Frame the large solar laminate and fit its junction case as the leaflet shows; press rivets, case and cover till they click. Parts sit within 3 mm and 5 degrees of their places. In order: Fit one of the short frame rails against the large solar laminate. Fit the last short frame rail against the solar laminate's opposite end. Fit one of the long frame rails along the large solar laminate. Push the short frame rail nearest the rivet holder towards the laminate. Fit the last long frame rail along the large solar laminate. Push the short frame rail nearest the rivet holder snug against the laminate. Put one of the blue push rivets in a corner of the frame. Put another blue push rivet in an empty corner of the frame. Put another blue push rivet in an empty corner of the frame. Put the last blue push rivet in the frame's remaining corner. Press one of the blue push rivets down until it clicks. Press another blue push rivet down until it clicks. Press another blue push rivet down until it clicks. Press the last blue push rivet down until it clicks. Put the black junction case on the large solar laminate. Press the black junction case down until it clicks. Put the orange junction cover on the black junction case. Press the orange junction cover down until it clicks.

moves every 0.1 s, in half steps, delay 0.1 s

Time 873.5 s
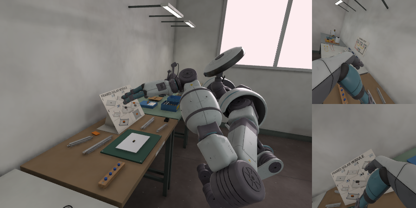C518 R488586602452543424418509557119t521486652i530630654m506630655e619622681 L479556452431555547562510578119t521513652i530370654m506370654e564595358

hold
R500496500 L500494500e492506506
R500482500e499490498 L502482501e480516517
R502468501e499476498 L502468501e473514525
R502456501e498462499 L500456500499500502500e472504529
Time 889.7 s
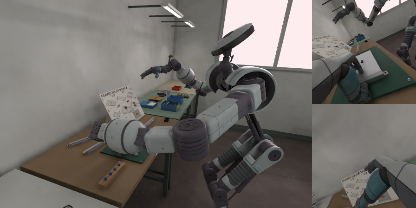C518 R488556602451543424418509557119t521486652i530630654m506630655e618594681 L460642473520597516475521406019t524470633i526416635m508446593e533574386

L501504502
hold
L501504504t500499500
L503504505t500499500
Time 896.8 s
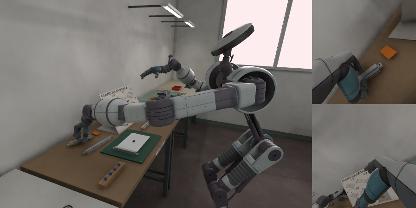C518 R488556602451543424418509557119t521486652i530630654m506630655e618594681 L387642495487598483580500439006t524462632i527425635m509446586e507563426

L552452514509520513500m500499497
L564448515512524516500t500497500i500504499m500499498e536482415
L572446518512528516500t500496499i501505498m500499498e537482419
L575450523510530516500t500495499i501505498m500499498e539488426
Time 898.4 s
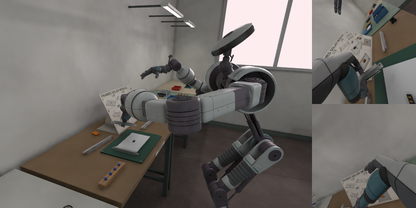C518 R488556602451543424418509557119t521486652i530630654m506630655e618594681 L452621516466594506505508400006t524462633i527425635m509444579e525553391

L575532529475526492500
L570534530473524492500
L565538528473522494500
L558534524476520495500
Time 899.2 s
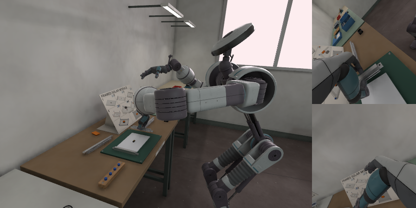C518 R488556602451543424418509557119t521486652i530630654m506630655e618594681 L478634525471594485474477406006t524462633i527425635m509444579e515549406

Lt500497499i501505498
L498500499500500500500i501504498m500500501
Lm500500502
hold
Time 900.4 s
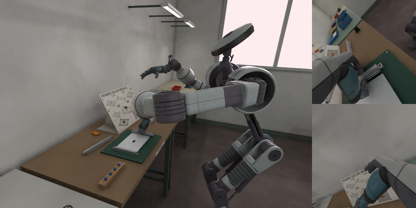C518 R488556602451543424418509557119t521486652i530630654m506630655e618594681 L479641526473595484473476407007t524462633i527425635m509444581e514552407

hold
Lt500498499i500503498
Lt500499500i500501500
Lt500501500i500499500
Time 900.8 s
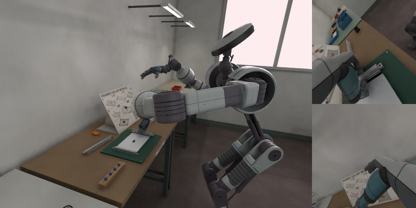C518 R488556602451543424418509557119t521486652i530630654m506630655e618594681 L479641526472595484473476407007t524462633i527425635m509444581e514552407

hold
Lt500501500i500499500
Lt500501500i500499500
Lt500503500i499495500m500501504
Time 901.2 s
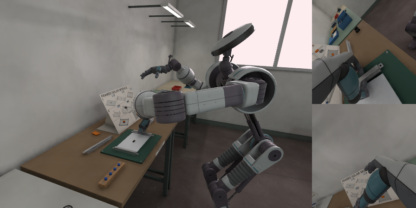C518 R488556602451543424418509557119t521486652i530630654m506630655e618594681 L479641526472595484473476407009t524464634i527424636m509444581e514552407

Lt500505500i499493500m500501507
Lt500503500m500501508
Lm500500506
Lm500500504
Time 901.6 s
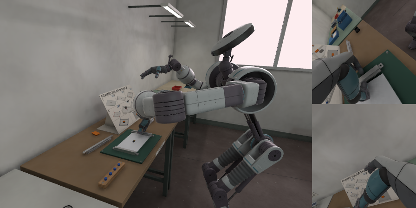C518 R488556602451543424418509557119t521486652i530630654m506630655e618594681 L479641526472595484473476407016t524468634i526417636m509446589e514552407

L498500493m500500503
L495500488
L494500486
L494500484
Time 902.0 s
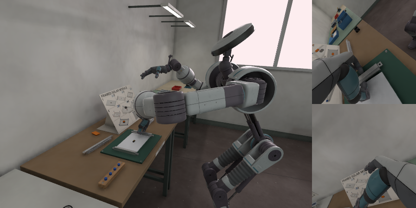C518 R488556602451543424418509557119t521486652i530630654m506630655e618594681 L479641525472595484473476407016t524468634i526417636m509446593e515552406

L494500484
L495500488
L498500493
hold
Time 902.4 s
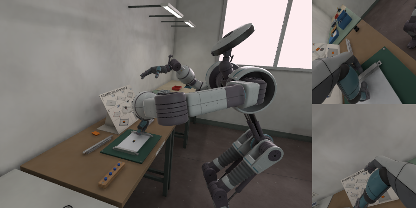C518 R488556602451543424418509557119t521486652i530630654m506630655e618594681 L477641521472595484473476407016t524468634i526417636m509446593e516553404

hold
L501488502e500490500
L502474507500502500500e497480503
L503466511502506501500
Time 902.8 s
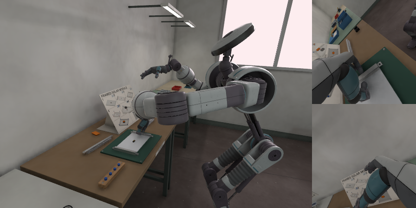C518 R488556602451543424418509557119t521486652i530630654m506630655e618594681 L478639522472595484473476407016t524468634i526417636m509446593e516552404

L504468514504510499500
L504468522510520501500
L508476530514528502500
L509482534514532502500
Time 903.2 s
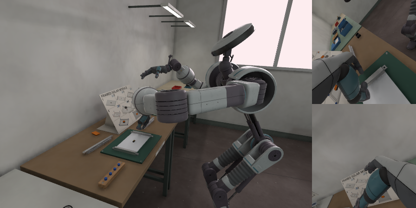C518 R488556602451543424418509557119t521486652i530630654m506630655e618594681 L479632526470595492462481410016t524468634i526417636m509446593e516550404

L508482536512534502500e494518513
L509484538510536501500e490516520
L509488540508536502500e485514529
L509492540504534501500e481512536
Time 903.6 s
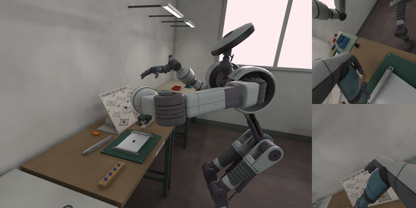C518 R488556602451543424418509557119t521486652i530630654m506630655e618594681 L481629535470595508439488421016t524468634i526417636m509446593e515554407

L509490540501534502500e478506546
L508496542497536503500
L509498545494536505500
L509502545492536506500
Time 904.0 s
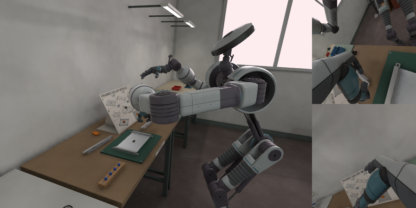C518 R488556602451543424418509557119t521486652i530630654m506630655e618594681 L483627544471594516421486441016t524468634i526417636m509446593e510556416

L509500545490536505500e473488569
L509500545490536505500
L510502543490536505500
L508502542491534502500
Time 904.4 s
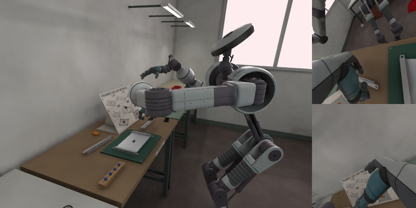C518 R488556602451543424418509557119t521486652i530630654m506630655e618594681 L485627554472594518408479466016t524468634i526417636m509446593e505555431

L506504542490534497500e483494576
L504506541489534495500
L504508541490532493500
L504512541488532490500
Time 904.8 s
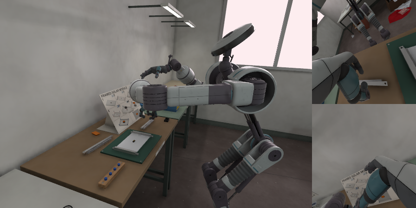C518 R488556602451543424418509557119t521486652i530630654m506630655e618594681 L487628563480596518402481492016t524468634i526417636m509446593e501555448

L505512539487532488500
L505512539488530486500e500506596
L504512537488528486500e503510593
L503512532489526488500e507524586
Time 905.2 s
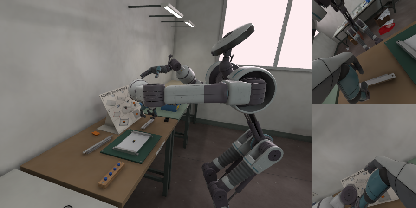C518 R488556602451543424418509557119t521486652i530630654m506630655e618594681 L489631571494599513402491517016t524468634i526417636m509446593e500558468

L505516526491522489500e512542571
L501518517494514494500
L501526504
L500516500
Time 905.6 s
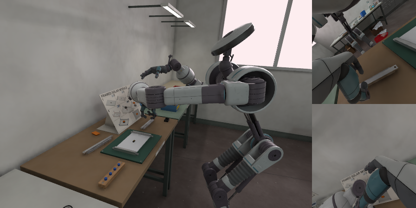C518 R488556602451543424418509557119t521486652i530630654m506630655e618594681 L490635576503600507405500531016t524468634i526417636m509446593e502564483

hold
hold
hold
L500514500
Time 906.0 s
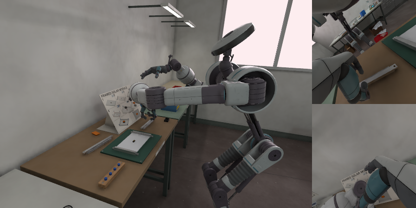C518 R488556602451543424418509557119t521486652i530630654m506630655e618594681 L490636576502600507405500531016t524468634i526417636m509446593e503565483

L500528500
L500538500
L500538500
L502532501e503514505
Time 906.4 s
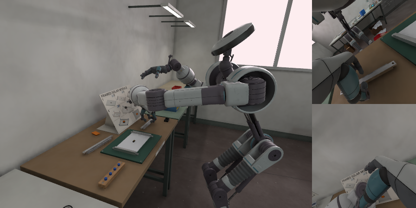C518 R488556602451543424418509557119t521486652i530630654m506630655e618594681 L490641576502600507405500531016t524468634i526417636m509446593e503568484

L500522500e501504504
L500510500
hold
hold
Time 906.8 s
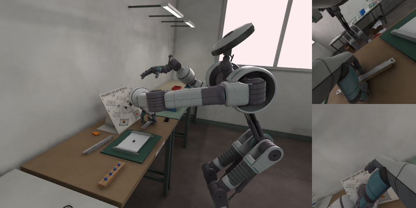C518 R488556602451543424418509557119t521486652i530630654m506630655e618594681 L490646576502600507405500531016t524468634i526417635m509446593e504570485

Li499499501
Lt500498500i500501501
Lt500495500i500504501
hold
Lt500496500i500504501
Li500504501
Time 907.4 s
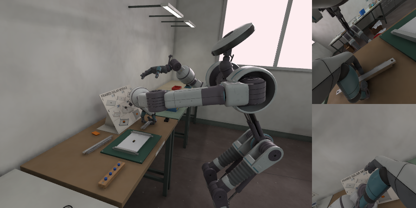C518 R488556602451543424418509557119t521486652i530630654m506630655e618594681 L490646576502600507405500531012t524465634i526419635m509446593e504570485

Li500504501
Lt500498499i500501500
Lt500500498i500502499m500500499
Lt501497497i501504498m500500496
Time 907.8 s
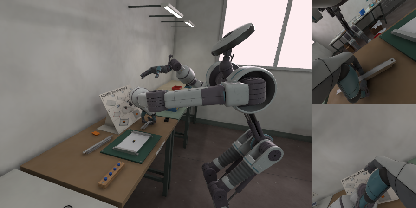C518 R488556602451543424418509557119t521486652i530630654m506630655e618594681 L490646576502600507405500531007t524462634i526423635m509446593e504570485

Lt501494497i501507497
Li501506498m500500496
L498492499t501493498i501507498m500500496
L498482499t501493498m500500496
